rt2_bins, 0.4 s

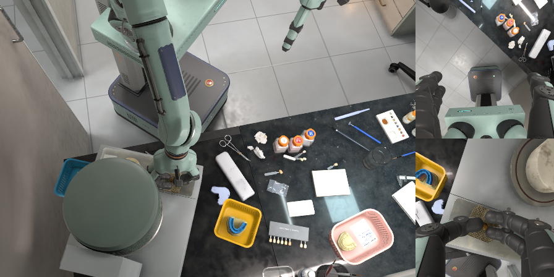R 447 -578 229, 3 -24 -97, -80 -59 12, 2, tips 0 -13 158, 15 9 159, -15 12 160. L 532 -24 434, 0 0 -100, 0 -100 0, 152, tips 0 92 177, 15 -91 178, -15 -91 178. Camera 638 -773 1271, -16 33 -93, 84 53 5

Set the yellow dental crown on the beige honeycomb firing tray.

0 129 129 124 128 128 128 255 128 128 128 128 128 128 128 128 128 128 128 128 128 128 128 0 128 128 128 128 128 128 128 128 128
